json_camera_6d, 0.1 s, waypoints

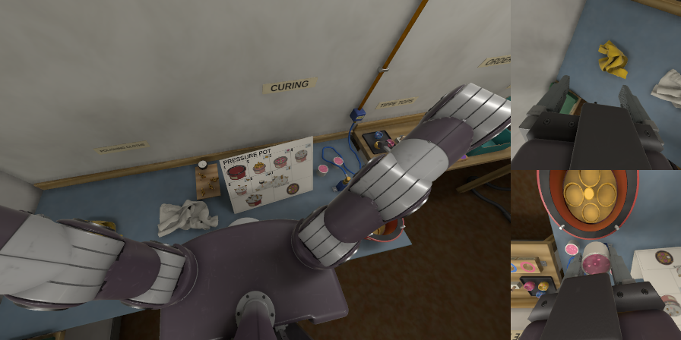R 473 48 752, 0 49 87, -92 34 -19, 49. L -607 159 491, -49 33 80, 79 -21 57, 94. Base. Camera 882, 0 -50 -87
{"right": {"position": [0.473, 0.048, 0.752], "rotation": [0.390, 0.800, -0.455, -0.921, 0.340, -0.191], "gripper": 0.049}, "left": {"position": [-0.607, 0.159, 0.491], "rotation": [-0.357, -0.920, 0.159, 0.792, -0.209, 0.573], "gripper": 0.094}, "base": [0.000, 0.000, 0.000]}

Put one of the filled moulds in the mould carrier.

{"right": {"position": [0.500, 0.096, 0.753], "rotation": [0.275, 0.836, -0.476, -0.961, 0.240, -0.134], "gripper": 0.039}, "left": {"position": [-0.607, 0.158, 0.490], "rotation": [-0.358, -0.921, 0.156, 0.786, -0.207, 0.583], "gripper": 0.094}, "base": [0.000, 0.000, 0.000]}
